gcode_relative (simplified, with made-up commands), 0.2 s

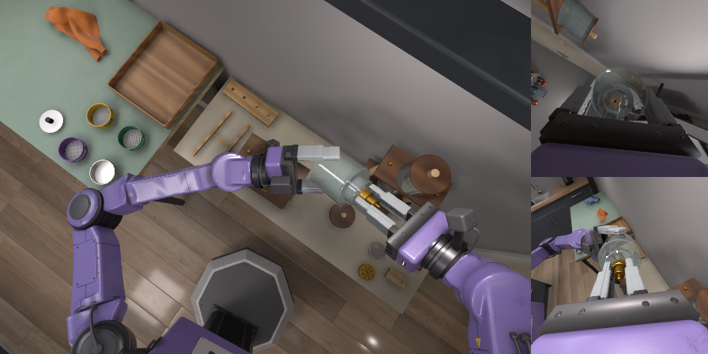R 539 -56 1278, 30 81 -50, 91 -39 -10, 23. L 568 14 1232, 42 -88 23, 37 39 84, 83. Base. Camera 428 89 1794, 13 6 -99, 45 -89 0

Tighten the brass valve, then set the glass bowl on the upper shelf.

T1 G91 G1 X0.0 Y0.2 Z0.9 A3.2 B10.7 C-6.3 S0.0
T2 G91 G1 X0.0 Y0.0 Z0.0 A0.0 B0.0 C0.0 S73.3
